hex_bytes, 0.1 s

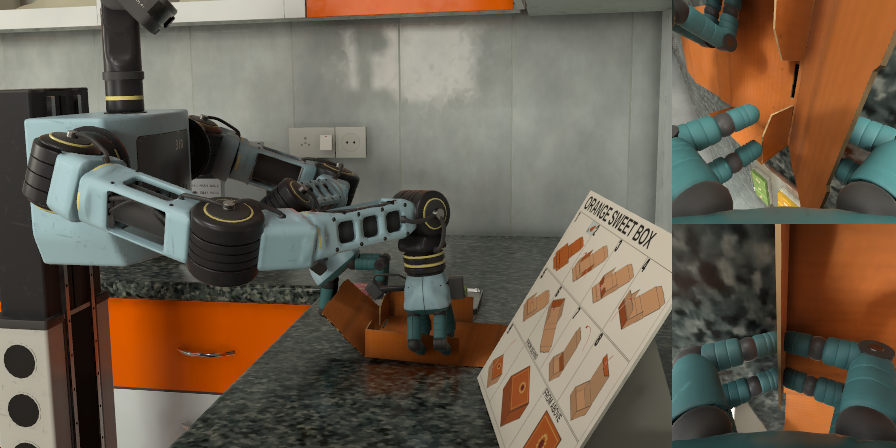R 136 416 1260, 10 99 -2, 25 0 97, 0, tips 19 -6 106, 19 5 106, -19 4 107, -19 -7 107. L 53 372 1396, 63 76 -15, -74 65 17, 37, tips 19 27 111, 19 -26 111, -19 -27 111, -19 27 111. Base. Camera 1283, 0 16 99, 100 2 0

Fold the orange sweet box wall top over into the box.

800800800800800800FFF8008008008008008008008008008008008007FB75F816800800800ACA800800800800800800800800800800800800800800800
